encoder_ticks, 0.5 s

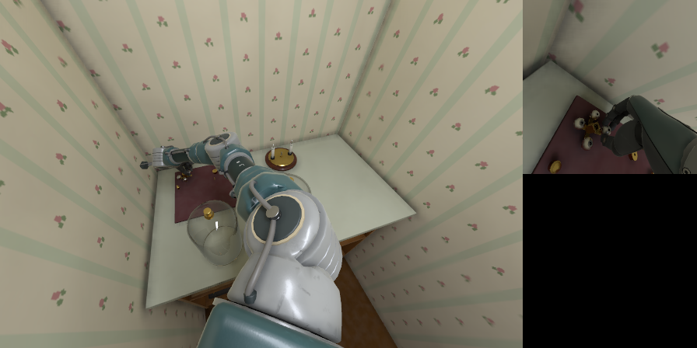R joints 62 47 -81 47 42 -66 78, 601 -529 42, -17 -8 -98, 43 -90 0, 12, tips 15 33 124, 24 60 126, 7 59 126, -10 43 56, -22 42 51. Torso joints 817. Base. Head -73 49. Camera 78 -80 695, 20 -63 -75, -95 -30 0
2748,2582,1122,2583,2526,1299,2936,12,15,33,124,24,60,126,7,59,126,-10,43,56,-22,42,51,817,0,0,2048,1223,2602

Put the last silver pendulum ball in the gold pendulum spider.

2735,2562,1124,2547,2524,1322,2934,0,17,45,121,23,54,124,6,54,123,-10,43,56,-21,42,51,817,0,0,2048,1223,2602
